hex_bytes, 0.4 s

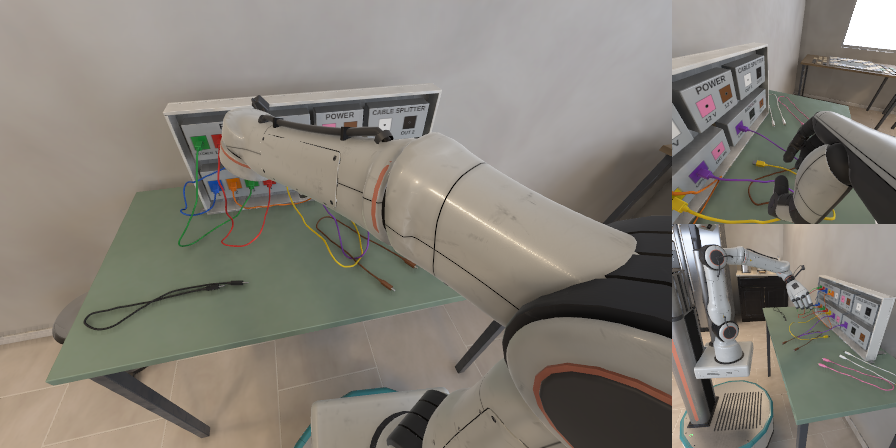R -25 411 531, -14 87 48, 97 3 23, 13, tips 24 43 155, 24 91 157, 9 62 106, -14 57 94, -30 56 85. Base. Camera 583, 0 70 72, 100 0 0

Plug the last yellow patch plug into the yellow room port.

7EA8837997CA8067EDE74800800800800800800800800800800800800800800800800800800
